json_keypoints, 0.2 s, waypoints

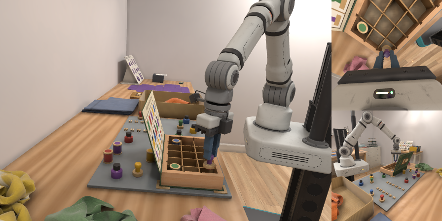R 303 493 105, 0 0 -100, -52 -85 0, 18. Camera 286 1101 402, 24 -93 -29, -96 -27 7
{"arm": {"points": [302.7, 493.0, 225.3, 313.2, 508.8, 105.3, 293.4, 476.5, 105.3]}}

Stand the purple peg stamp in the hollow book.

{"arm": {"points": [302.6, 493.3, 224.7, 308.5, 501.6, 104.7, 298.0, 484.4, 104.7]}}
